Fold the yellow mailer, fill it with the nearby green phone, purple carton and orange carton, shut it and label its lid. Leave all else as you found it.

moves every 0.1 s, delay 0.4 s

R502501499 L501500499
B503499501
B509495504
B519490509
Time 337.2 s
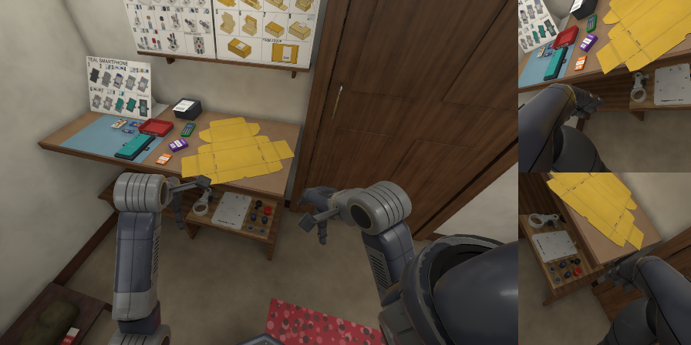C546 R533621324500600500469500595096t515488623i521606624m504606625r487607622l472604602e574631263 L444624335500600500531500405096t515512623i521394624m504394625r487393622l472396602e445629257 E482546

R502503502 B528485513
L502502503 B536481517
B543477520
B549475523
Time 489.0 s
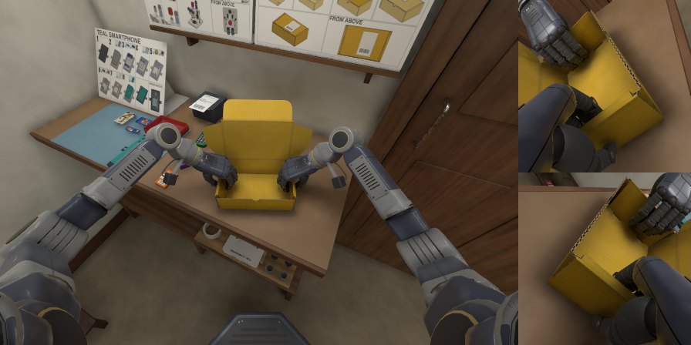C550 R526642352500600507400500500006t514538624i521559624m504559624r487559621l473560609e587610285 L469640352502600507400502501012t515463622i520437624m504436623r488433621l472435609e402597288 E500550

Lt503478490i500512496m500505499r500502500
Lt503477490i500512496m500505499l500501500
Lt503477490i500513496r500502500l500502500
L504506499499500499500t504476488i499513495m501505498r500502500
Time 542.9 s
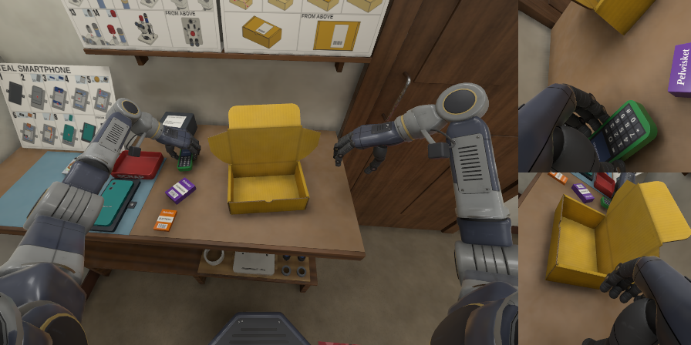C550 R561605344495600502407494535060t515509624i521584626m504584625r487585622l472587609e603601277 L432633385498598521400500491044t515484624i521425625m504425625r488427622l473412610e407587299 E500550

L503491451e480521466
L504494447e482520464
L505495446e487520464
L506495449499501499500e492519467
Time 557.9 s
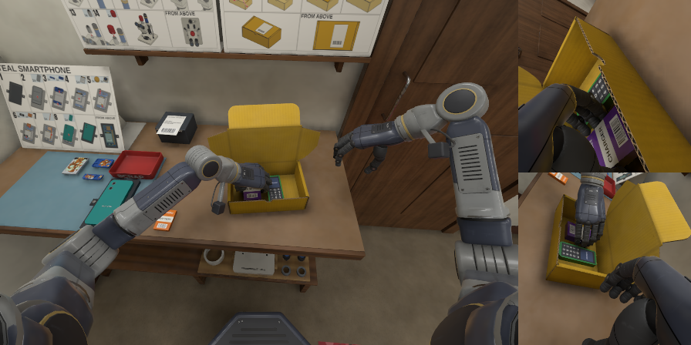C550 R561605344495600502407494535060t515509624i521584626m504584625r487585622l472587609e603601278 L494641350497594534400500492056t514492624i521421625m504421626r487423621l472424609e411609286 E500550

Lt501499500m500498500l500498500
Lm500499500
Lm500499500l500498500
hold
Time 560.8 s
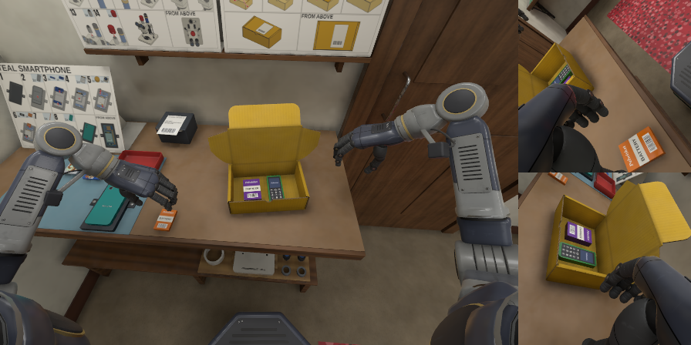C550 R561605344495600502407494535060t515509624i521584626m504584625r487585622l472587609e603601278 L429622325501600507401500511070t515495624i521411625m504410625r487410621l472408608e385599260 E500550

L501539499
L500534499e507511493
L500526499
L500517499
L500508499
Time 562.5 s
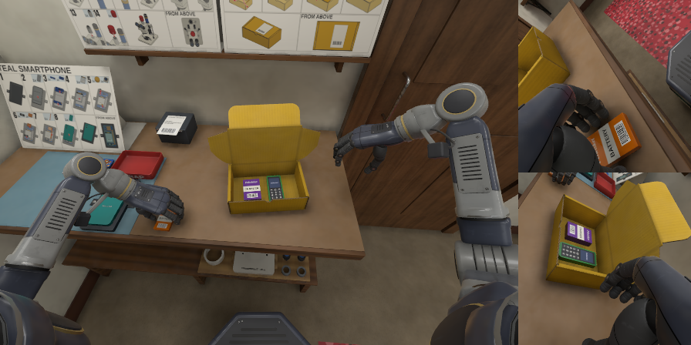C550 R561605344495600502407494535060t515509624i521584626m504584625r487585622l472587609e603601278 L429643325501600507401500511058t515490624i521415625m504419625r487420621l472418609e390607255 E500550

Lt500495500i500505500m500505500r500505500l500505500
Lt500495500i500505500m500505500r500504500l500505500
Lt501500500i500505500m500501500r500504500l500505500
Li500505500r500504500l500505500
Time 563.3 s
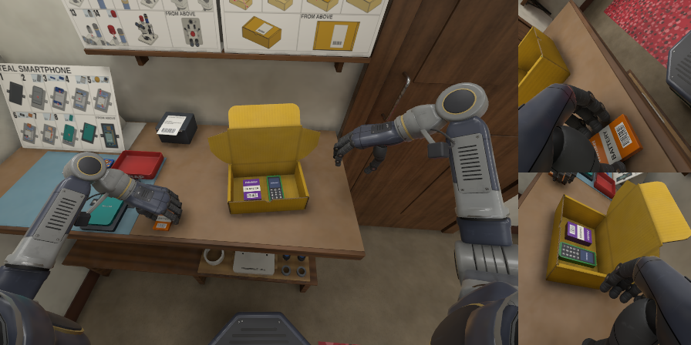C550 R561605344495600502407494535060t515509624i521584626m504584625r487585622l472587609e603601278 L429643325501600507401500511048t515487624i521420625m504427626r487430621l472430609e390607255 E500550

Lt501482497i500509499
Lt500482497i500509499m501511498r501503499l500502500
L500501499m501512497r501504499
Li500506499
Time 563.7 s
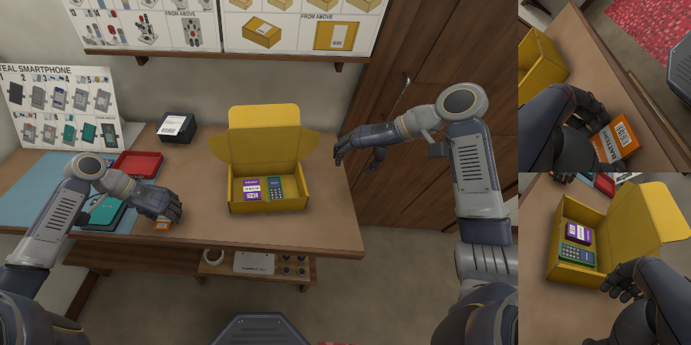C550 R561605344495600502407494535060t515509624i521584626m504584625r487585622l472587609e603601278 L429643325501600507401500511043t516483624i521422625m504427626r487429622l472428609e390607255 E500550

Lr500502500
L499498499
L500479499
L501458500
L507454501e489480515
L515461504500499500500
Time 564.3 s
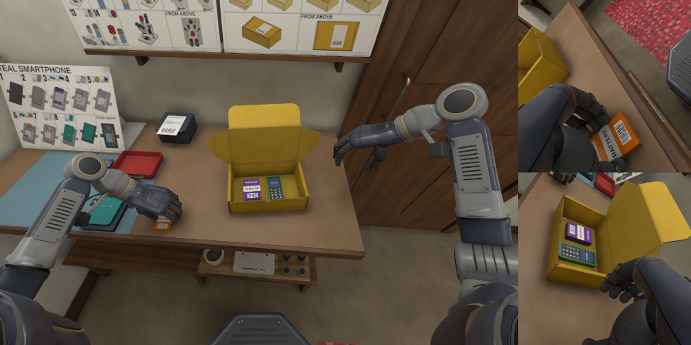C550 R561605344495600502407494535060t515509624i521584626m504584625r487585622l472587609e603601278 L429643325501600507401500511041t516483624i521426625m504428626r488430621l472430609e390607255 E500550

L528473509500497500500
L538485513500496500500
L545492515500496500500
L548495516500496500500e511495530
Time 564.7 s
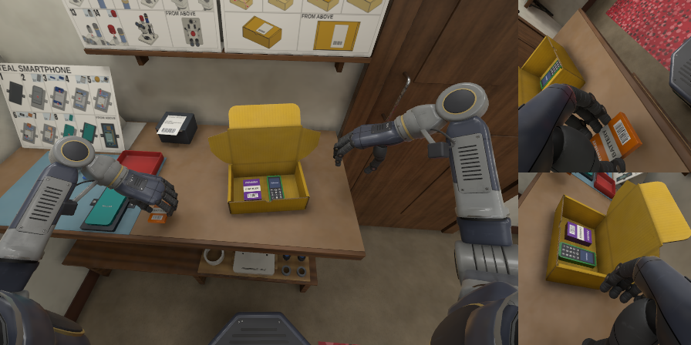C550 R561605344495600502407494535060t515509624i521584626m504584625r487585622l472587609e603601278 L431627325501600507401500511041t516483624i521426625m504427626r488431621l472430609e386600261 E500550

L549496516501496500500e513494531
L549496516501496499500e517495531
L549496516500495499500e520494532
L549497516500495500500e522493532
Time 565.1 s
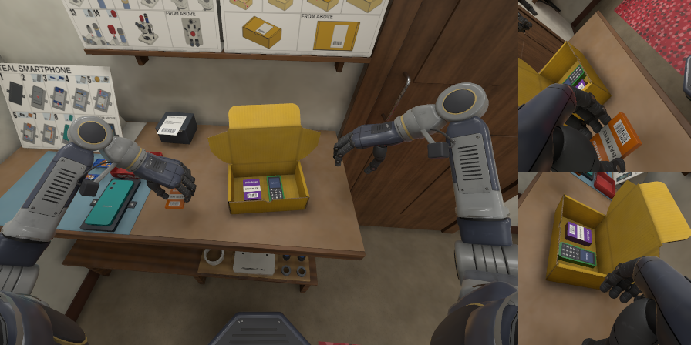C550 R561605344495600502407494535060t515509624i521584626m504584625r487585622l472587609e603601278 L446620331500600507400500506041t516483624i521426625m504427626r488431621l472430609e389599270 E500550

L549497516501495500500e525492532
L548498517501496500500e527492530
L542506519501497499500e528495525
L535514519501498499500e525499518
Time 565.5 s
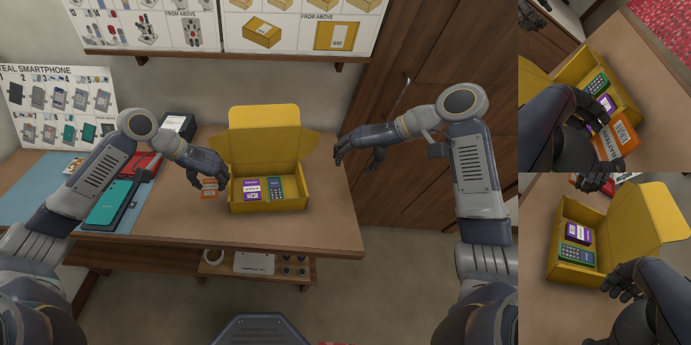C550 R561605344495600502407494535060t515509624i521584626m504584625r487585622l472587609e603601278 L471619339499600506400499498041t516483624i521426625m504427626r488431621l472430609e399595288 E500550

L519512511
L505505503501499500500t499482497i500504500r500502500
hold
hold
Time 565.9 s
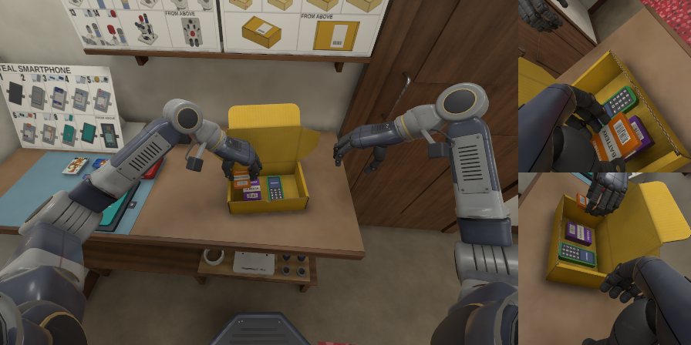C550 R561605344495600502407494535060t515509624i521584626m504584625r487585622l472587609e603601277 L491620348499600506400500493041t516483624i521426625m504427626r488431621l472430609e411592299 E500550

hold
hold
L499514500
L498527500
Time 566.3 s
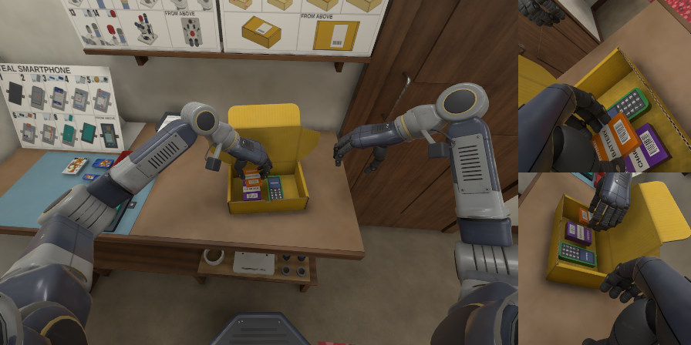C550 R561605344495600502407494535060t515509624i521584626m504584625r487585622l472587609e603601277 L494622350499600507400500492041t516482625i521425625m504427626r488432621l472430609e412593300 E500550

L498527500
L499521500
L500516499
L500512499t499487497i500504499m500509497
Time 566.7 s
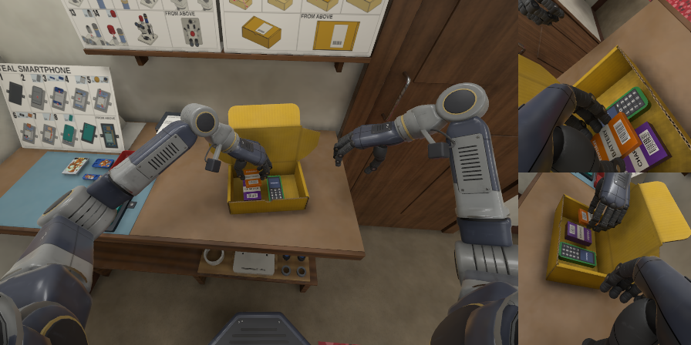C550 R561605344495600502407494535060t515509624i521584626m504584625r487585622l472587609e603601277 L494625350499600507400500492041t516482625i521425625m504427626r488432621l472430609e412594299 E500550

L499506499t499496499i500501500m500503499
Lt500501500i500499500m500499500r500499501l500499500
Lt500501500i500497500m500497500r500497501l500497500
Lt500502500i500496500m500496500r500495501l500496500
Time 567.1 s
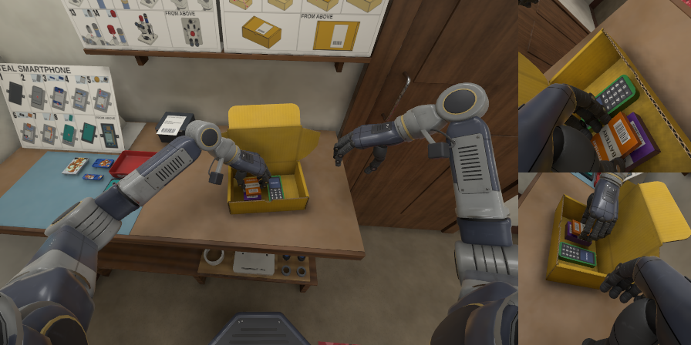C550 R561605344495600502407494535060t515509624i521584626m504584625r487585622l472587609e603601277 L494636350499600507400500492041t516482625i521425625m504427626r488432621l472430609e413600296 E500550

Lt500503500i500495500m500496500r500494501l500495500
Lt499506500i500494500m500491499r500483501l501489500
Lt499504500i500496500m500493499r500482501l501491500
Lm500496499r500486500l501494500
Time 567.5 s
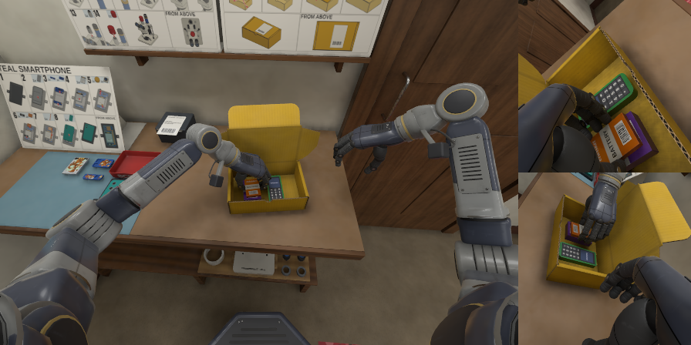C550 R561605344495600502407494535060t515509624i521584626m504584625r487585622l472587609e603601278 L494636350500600508400500492045t516485624i521423625m504425626r488432621l472428609e413600296 E500550

Lr500497500l500496500
Lr500502500
Lr500504500
hold
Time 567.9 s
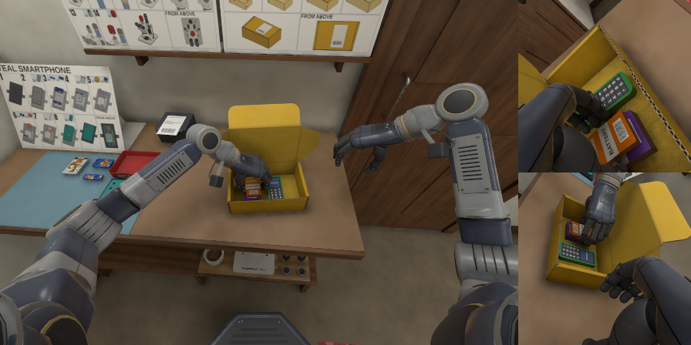C550 R561605344495600502407494535060t515509624i521584626m504584625r487585622l472587609e603601277 L494637350499600507400500492057t516490624i521417625m504417625r488415622l473417609e413600295 E500550

hold
Re504495499
Re513488495
Re518482492
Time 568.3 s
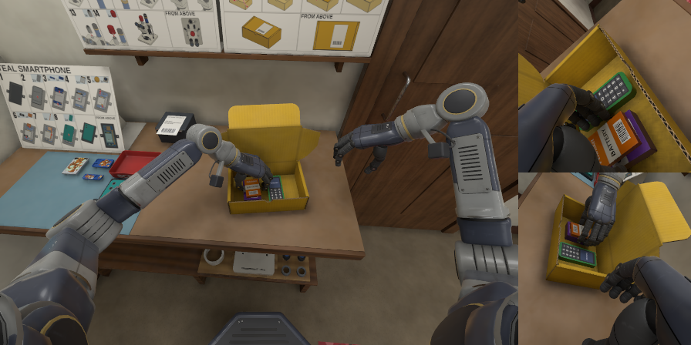C550 R561605344495600502407494535060t515509624i521584626m504584625r487585622l472587609e603601278 L494637350499600507400500492058t515490624i521417625m504417625r488416622l473414610e413600296 E500550

Re519478492
Re518477492
Re516476493
hold
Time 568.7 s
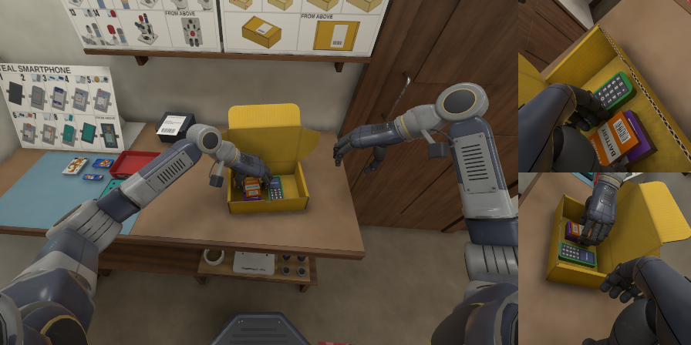C550 R561605344495600502407494535060t515509624i521584626m504584625r487585622l472587609e608596275 L494637350499600507400500492058t515490624i521417625m504417625r488416622l473414610e413600295 E500550

Re503494499
hold
hold
hold
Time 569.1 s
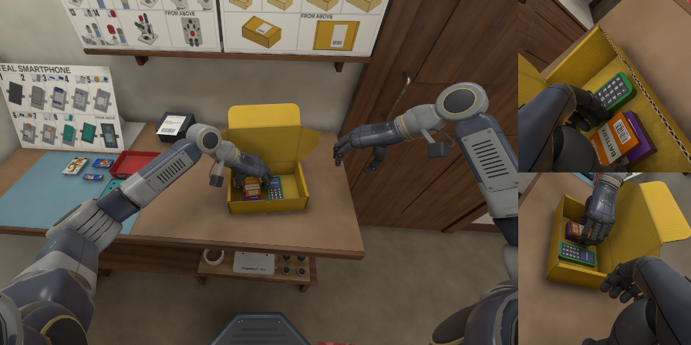C550 R561605344495600502407495535060t515509624i521584626m504584625r487585622l472587609e614588272 L494637350499600507400500492058t515490624i521417625m504417625r488416622l473414610e413600296 E500550

R484509502499492500500 L500478498e498488507
R469518505497485500500 L498457496e495479511
R464521506496482500500 L490456488e489483504
R465521506497483500500 L482465478500499499500t500501500i500498500m500499500r500499500l500499500e482492493
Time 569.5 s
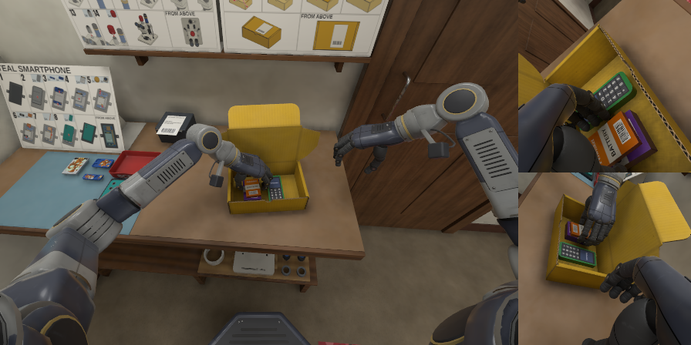C550 R561605344495600502407494535060t515509624i521584626m504584625r487585622l472587609e615587272 L494637350499600507400500492058t515490624i521417625m504417625r488416622l473414610e413600296 E500550

R471526504498486500500 L471475478500495497500
R479530502498490500500 L462484482500490496500
R490526501499495500500 L457491487499487495500r500499500
R499519500 L455495491499485493500e477515460
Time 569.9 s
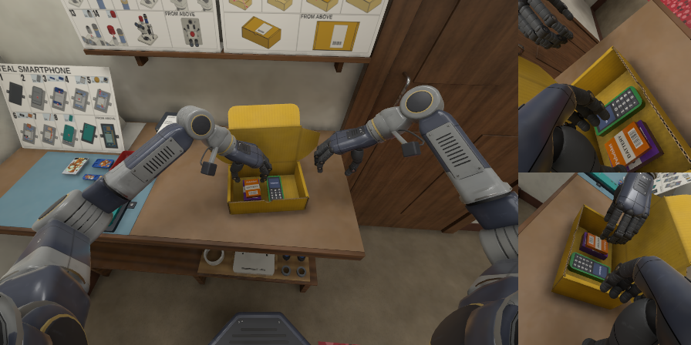C550 R547614347495600495401495511060t515509624i521584626m504584625r487585622l472587609e607588283 L490620345500600508400500491058t515490624i521417625m504417625r488416622l473414610e407594296 E500550

R503515499 L455496493500484493500e480515458
R505514499m500501501 L455496493500484494500
R504514500 L456496495499484494500
R504513500m499500504 L459497499499485494500
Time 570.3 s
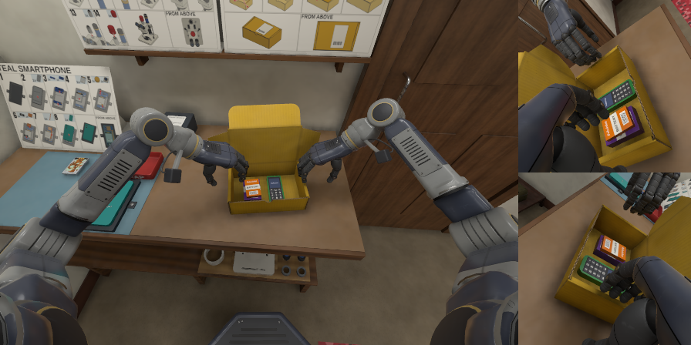C550 R542625348495600493400495502060t515509624i521584626m504584624r487585622l472587609e603592287 L472615339507599508404509473060t515491624i521416625m504416625r488415622l473413610e396599280 E500550

L468498510500488495500
R503513500498500496500 L477498523500492497500e496496500
Rm499500505 L487498537500496499500e496486519
Rm499500505 L495499546e500483533
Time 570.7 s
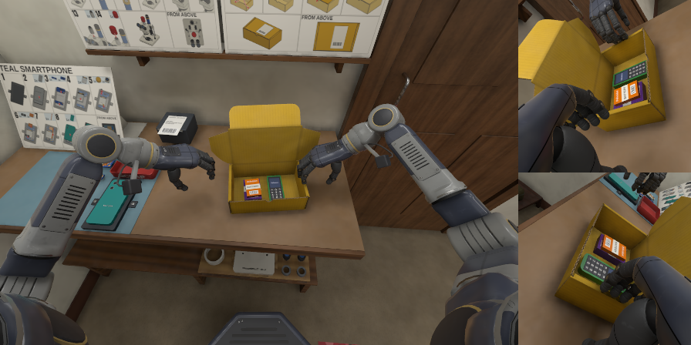C550 R542626349492600495400492502060t515509624i521584625m504585622r487585622l472587609e603594287 L453613338515598511415518450060t515491624i521416625m504416625r488415622l473413610e392607264 E500550

R504513500m499500505 L499499550e504482537
Rm499501505 L503499547e507482535
Rm499501505 L519499530
L532499512
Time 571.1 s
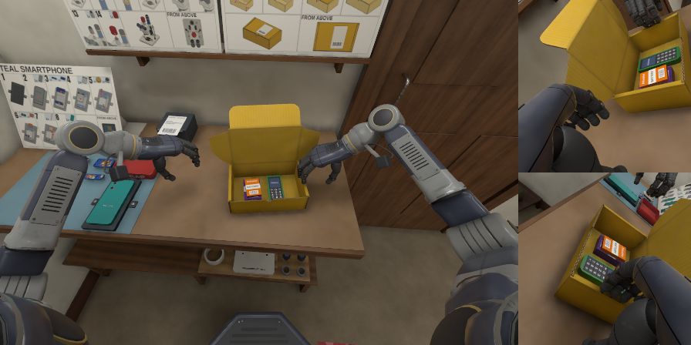C550 R542626349491600495400491501060t515509624i521584625m504584623r487585622l472587609e603594287 L446612353517598512420521444060t515491624i521416625m504416625r488415622l473413610e392602270 E500550

Rm498501505 L525499503
Rm498502505
hold
hold
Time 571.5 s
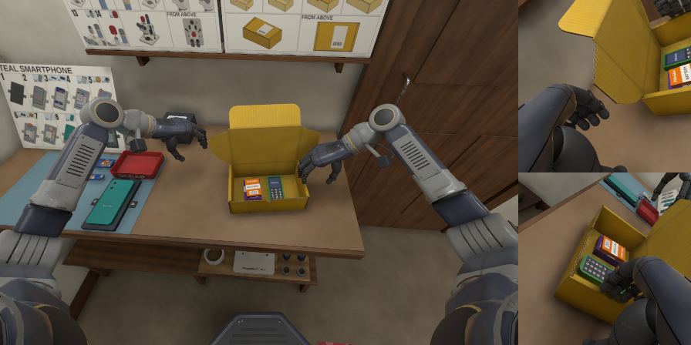C550 R542626349491599495400491501060t515509624i521584625m505584624r487585622l472587609e603594287 L453612366517598512420521444060t515491624i521416625m504416625r488415622l473413610e396597282 E500550

hold
hold
Rm498501504 L502501501
L502501502
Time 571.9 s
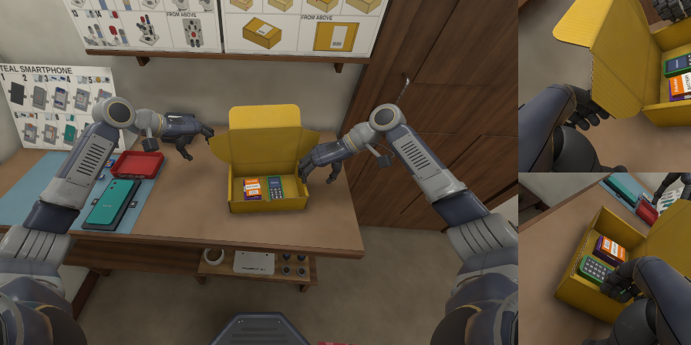C550 R542626349491599496400491501060t515509624i521584625m504585626r487585622l472587609e603594287 L455612366517598512420521444060t515491624i521415625m504416625r488415622l473413610e396597283 E500550

L502501502
hold
Rm498501503
hold
L502500494
L504500482
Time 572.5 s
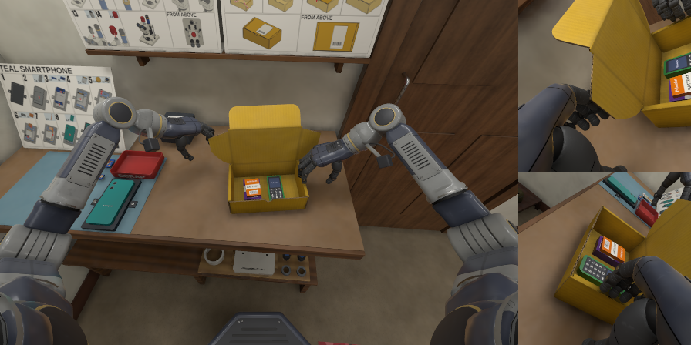C550 R542626349490599496400490501060t515509624i521584625m504585626r487585622l472587609e603594287 L455612367517598512420521444060t515491624i521415625m504416625r488415622l473413610e396597284 E500550

L506501475500498500500
L509503474499495500500e495510481
L513504476499492500500e496510482
R503515500 L517504477500489500500
L521503479500487500500
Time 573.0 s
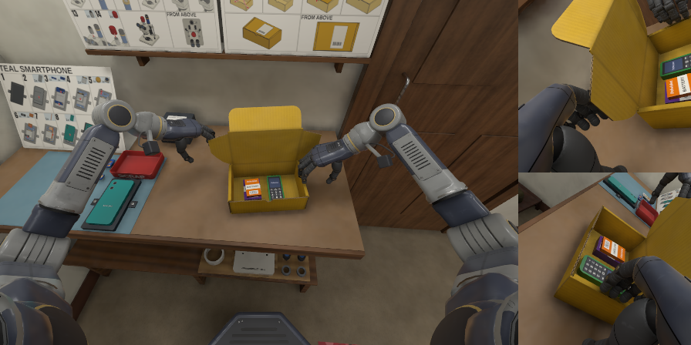C550 R542626349490599495400490501060t515509624i521584625m504585625r487585622l472587609e603594287 L456612361517598513420521444060t515491624i521415625m504416625r488415622l473413610e395601279 E500550

L524502483499485500500i501500500
Rm498501503 L525501488499484500500
L525501492500484500500i501498500
L522500495500484500500
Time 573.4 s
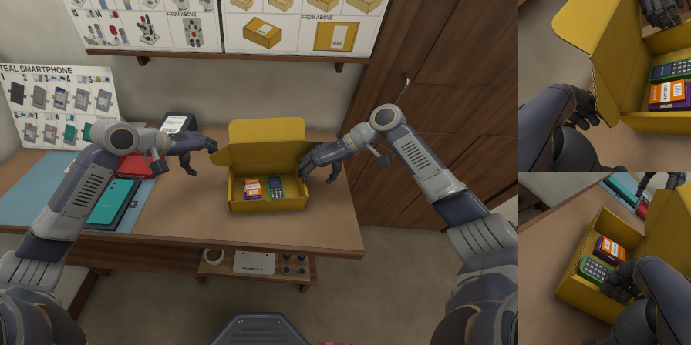C550 R543626349491599496400491501060t515509624i521584625m504585625r487585622l472587609e603594287 L462614351515598515430521432059t515491624i520417625m504416625r488415622l473413610e395606271 E500550

L520500498500485500500
Rm499503503 L509500502i502498501
L492501505499506501500i502498501e491493497
L479500507499514501500e481489489
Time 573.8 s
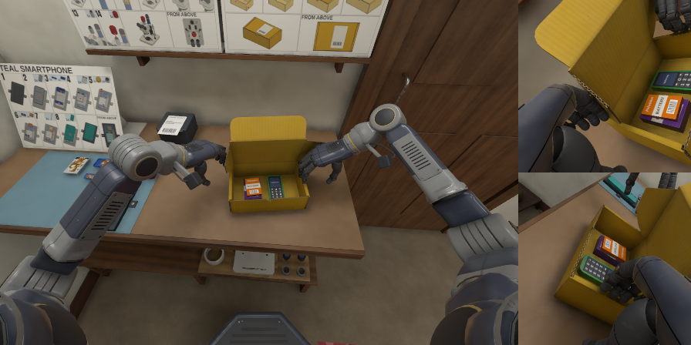C550 R543626349491599496400491501060t515509624i521584625m504583625r487585622l472587609e603594287 L471614346511598518449521417059t515491624i520417625m504416625r488415622l473413610e400609274 E500550

Rm499504504 L473498509500517501500
L471498511500517500500
L471498513500516500500i500500499
L477498511500513500500i499501499
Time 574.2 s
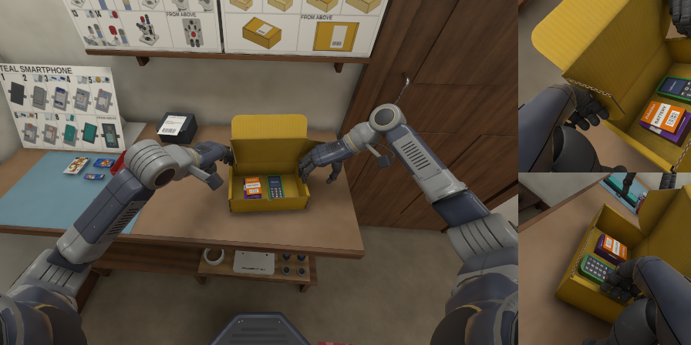C550 R542626349491599495400491501060t515509624i521584625m504584624r487585622l472587609e602594287 L470614346510598518452521415060t515491624i521415626m504416625r488415622l473413610e398608273 E500550

L490499506
L498500502
Rm498502504
hold
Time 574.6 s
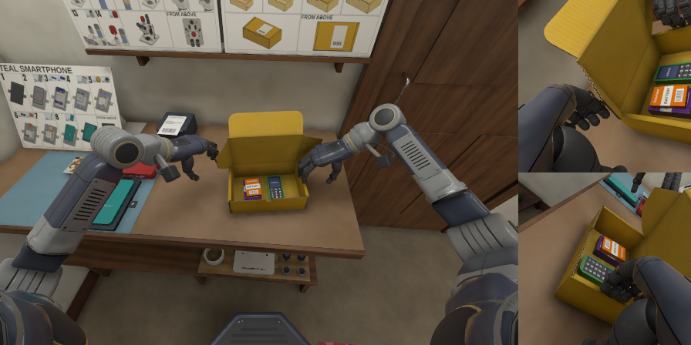C550 R542626349491599496400491501061t515509624i521584625m504585625r487585622l472587609e603594287 L458612351514598515432521429060t515491624i522415626m504416625r488415622l473413610e393604271 E500550

R504504496e504494500 L497501489
R505486488497503494500m499501504e510489496 L491502470
R502472485498508494500t500508500i500492500m501490500r500492500l500492500e512487495 L491502460500503501500
R497465487499513494500t500512500i500488500m502486497r500488500l500488500e511484497 L498502462501507503500
R494467491499516494500t500512500i500488500r500488500l500489500 L506502470501510505500
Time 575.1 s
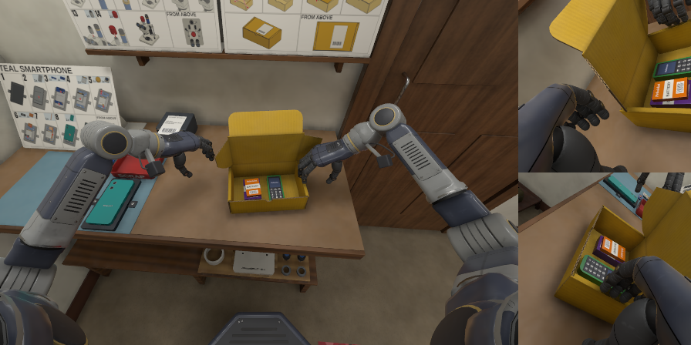C550 R543626349491599495400491501061t515509624i521584625m503586625r487585622l472587609e603593286 L456612351515598515430521432060t515491624i521416625m504416625r488415622l473413610e392604269 E500550

R494470495499517494500t500504500i500495500m500492499r500494500l500496500 L513504479501514506500
R494471496499518495500t500503500i500497500r500496500l500497500 L517505485502516507500
R493471496500518495500t500499500m500499500 L519504486502516507500e496490513
R493471495500517495500t501509498i500494499m500498499 L520504491501516507500
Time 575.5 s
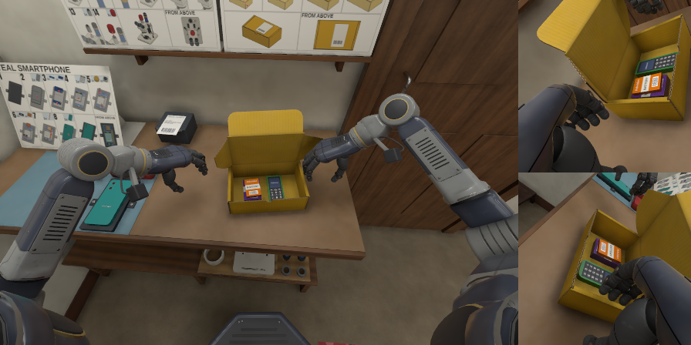C550 R543614343498600494401499516043t515517625i521575626m504576626r487576622l472577609e608587284 L454613335513598515425519437060t515491624i521416625m504416625r488415622l473413610e391608257 E500550

R492470493500517495500t500502500i500499500m500500499e502473508 L521506499501516505500
R492471496499518495500t500506499i500497499m500498499e500469510 L519513508501514503500
R491472500499518496500t499498500i500503500m500500501e497470512 L514523514500511502500
R488474506498517498500t500498500i500502500e491472516 L508525512500507501500
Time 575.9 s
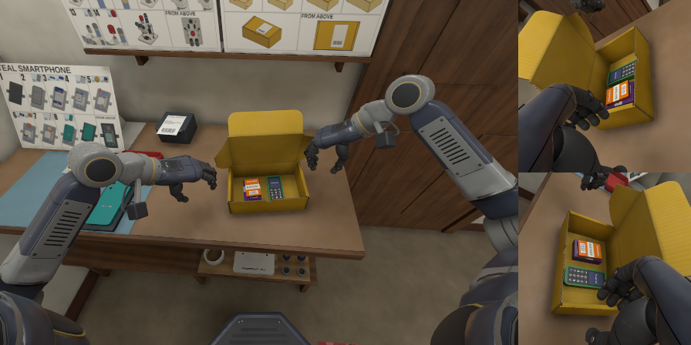C550 R540601341505600493409507542035t515521624i521570626m504571626r487571622l472573609e610578285 L461615328506599515411512457060t515491624i521416625m504416625r488415622l473413610e390604262 E500550

R484476513498517500500 L502520505
R480478521497517501500 L498515500
R477480527497517502500m500500499 L495515498
R476482533497517504500 L495516499
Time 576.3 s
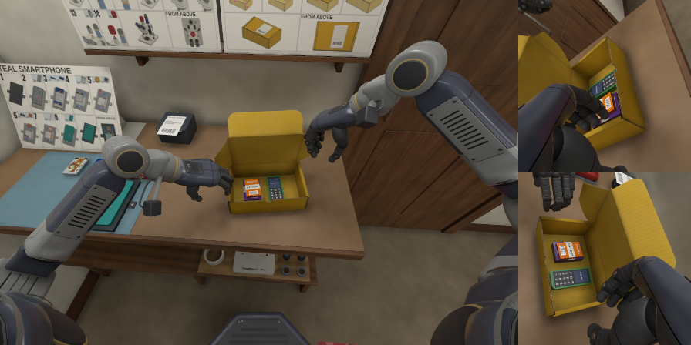C550 R536588341509599490425514564029t515525624i521569625m504570625r487571622l472573609e609565291 L469623333504599515403507475060t515491624i521416625m504416625r488415622l473413610e393604270 E500550

R475483536496517505500 L496515500m501501502
R474484536496518504500e468480520 L497514500i501502501
R474484535497518504500e466479518 Li501503501m502502503
R475489531497517504500 Lm501503504
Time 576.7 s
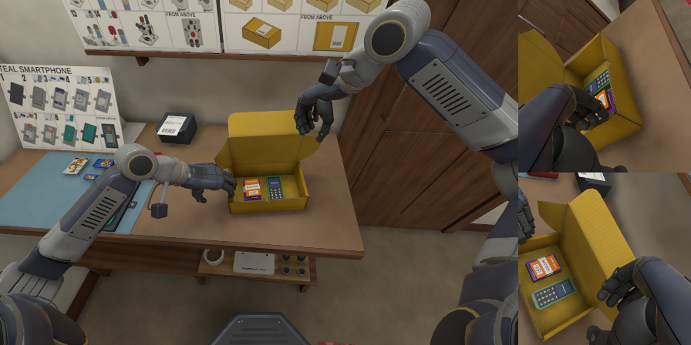C550 R527579352503599483444516581032t515523624i521570625m504570625r487571622l472573609e598556302 L468627334507598517403511476062t515491624i520414625m503414623r488415622l473413610e394607267 E500550

R475499525497517504500 Lm501503504
R475508519497517504500 Li500504501
R475515514497517505500 Lm501503504
R480514510498514504500
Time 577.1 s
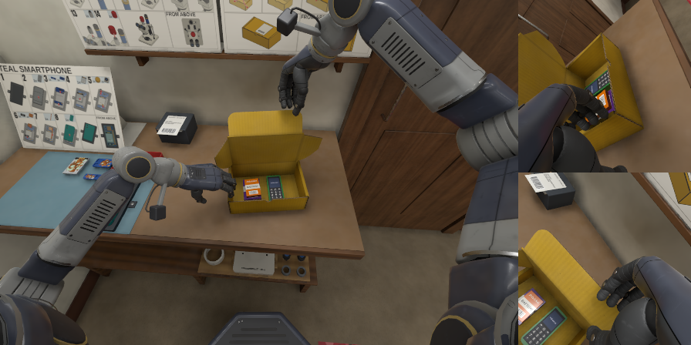C550 R515571367491597477467518592032t515523624i521570625m504570625r487571622l472573609e583548310 L469627334508598518404512477062t515491624i521414625m504414623r488415622l473413610e394608266 E500550

R491507505 Lm502503504
Li501504500
Lm502504503
hold
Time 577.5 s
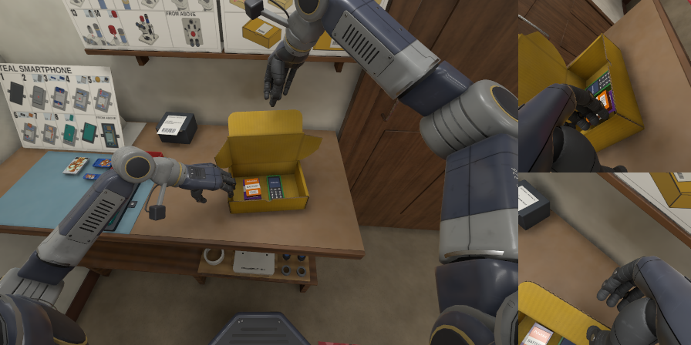C550 R504575375479595476490522597032t515523624i521570625m504570625r487571622l472573609e573549314 L469626334509598518404513477061t515491624i521415626m504415625r488415622l473413610e394608266 E500550

hold
R499500500 Li500503499m501503503
R498499501
Li499503499
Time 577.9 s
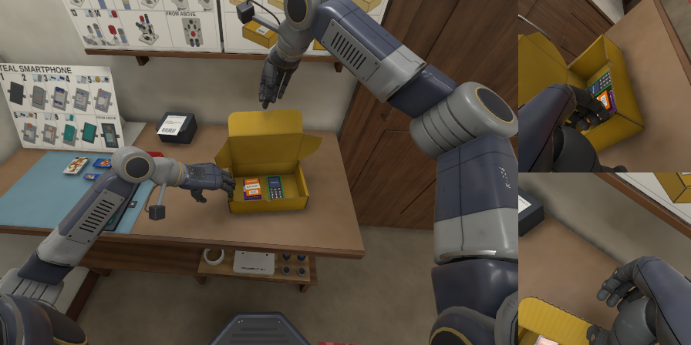C550 R503576375477595477493522597032t515523624i521570625m504570625r487571622l472573609e573549314 L469626334509598518404513477060t515491624i522416626m504415625r488415622l473413610e394608266 E500550

hold
Li499502500
hold
R500502500 Li500501501
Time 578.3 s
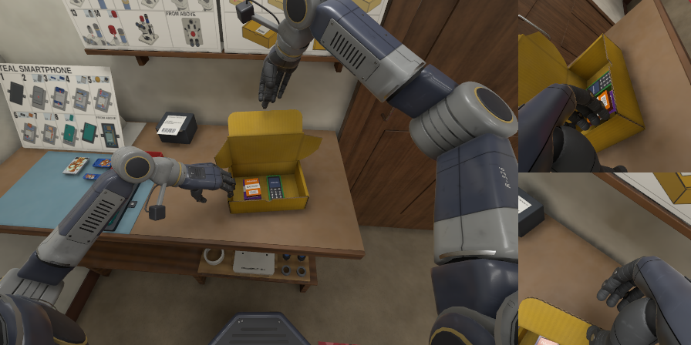C550 R502576375477595477493522597032t515523624i521570625m504570625r487571622l472573609e573549315 L469626334509598518404513477060t515491624i521417625m504415625r488415622l473413610e394608266 E500550

R501509495499500500500 Lm501504503
R502517489498500500500e510507498
R503521487497500500500e512507497 Li500501500
R502520488497500500500e509509498
R501512493
hold
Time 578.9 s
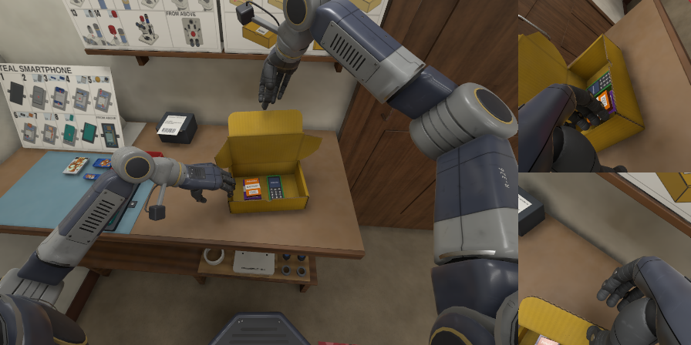C550 R502578374477594476493523597032t515523624i521570625m504570625r487571622l472573609e575551314 L469626334509598518404513477060t515491624i521417626m504415625r488415622l473413610e394608266 E500550

R500500500 Li500499500
Rt500503500i500497500m500496500r500495500l500496500
Rt500504500i500496500r500494500l500495500
Ri500496500m500496500r500494500l500495500
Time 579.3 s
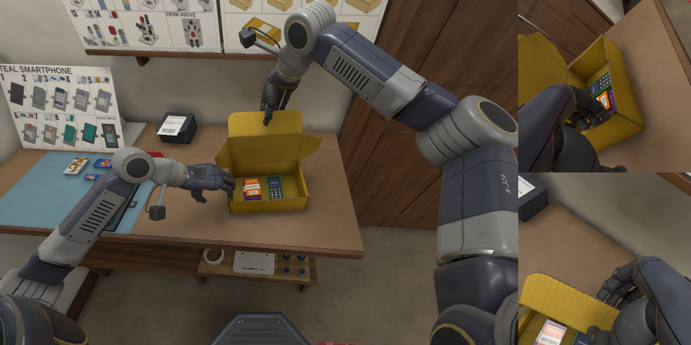C550 R503585369477594473493526596032t515523624i521570625m504570625r487571622l472573609e578554313 L469627334509598518404513477060t515491624i521417625m504415625r488415622l473413610e394608266 E500550

Rt500503500i500496500m500496500r500494500l500495500
Rt500503500i500496500m500496500r500494500l500495500
Ri500496500m500496500r500494500l500495500
Rt500503500i500496500m500496500r500494500l500494500
Rt500503500i500496500m500496500r500494500l500494500 Lm501505503
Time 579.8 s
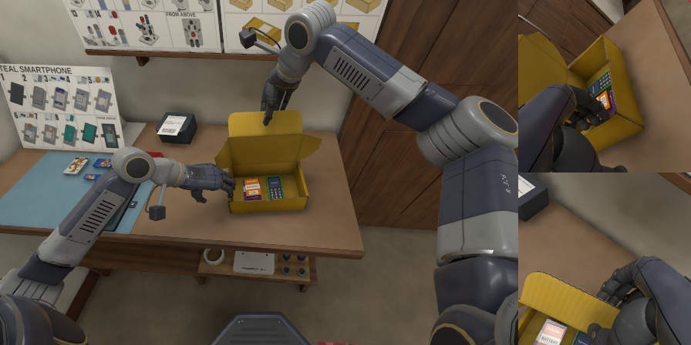C550 R503585369477594473493526596024t515527624i521566625m504566625r487564622l472568609e578554313 L469627334509598518404513477060t515491624i521416625m504415625r488415622l473413610e394608266 E500550

Rt500503500i500496500m500495500r500494499l500494500
Rt499504500i500496500m500495500r500495499l500494500
Rt499504500i500495500m500495500l500495500
Rt500504500i500495500m500495500
